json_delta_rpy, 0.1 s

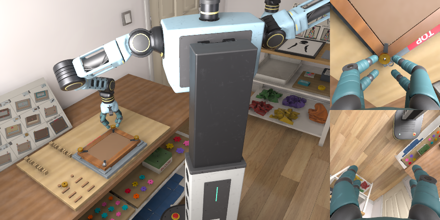R 341 -369 425, 0 0 -100, 0 100 0, 112, tips 19 -66 131, 19 66 131, -19 66 131, -19 -66 131. L 299 404 77, 0 0 -100, -13 99 0, 28, tips 18 22 131, 19 -22 131, -19 -22 131, -19 22 131. Base. Camera -881 272 904, 83 -10 -55, -14 -99 -4

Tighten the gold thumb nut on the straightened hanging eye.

{"left": {"position": {"x": 0.9, "y": -0.1, "z": 0.3}, "grip": 0.17, "thumb": {"thumb_x": 0.0, "thumb_y": -1.1, "thumb_z": 0.0}}}
